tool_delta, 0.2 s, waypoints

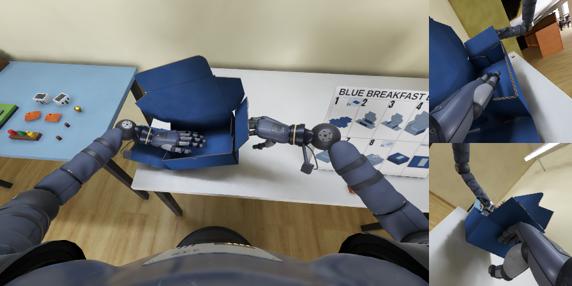R 110 515 327, -49 84 22, -81 -54 25, 56, tips 15 9 124, 20 77 125, 4 83 125, -13 85 122, -28 87 109. L -121 627 331, 45 87 -18, -89 43 -13, 29, tips 54 -104 74, 27 -143 97, 5 -153 102, -17 -145 97, -40 -123 85. Base. Head -1 58. Camera 636, 0 85 53, 100 0 0

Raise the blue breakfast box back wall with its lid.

R507515533506508488514t500496500i501516500m500507500r500502500l500503500 L501503511500503500499t499500500i500500500m500500500r500500500l500500500 B500500500
